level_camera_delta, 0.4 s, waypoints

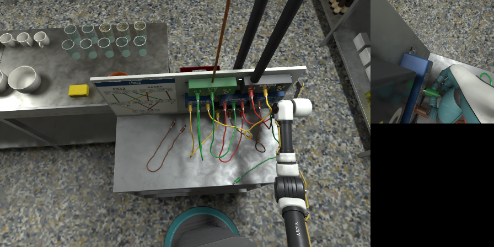R 383 986 469, -66 63 41, 70 71 5, 2, tips 15 35 105, 18 59 108, 6 45 62, -10 44 56, -22 42 51. Base. Camera 2003, -1 93 36, 100 1 0

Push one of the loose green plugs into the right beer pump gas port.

R499500499501499500498t500499500i500501500m500500500r500500500l500500500 B500500500
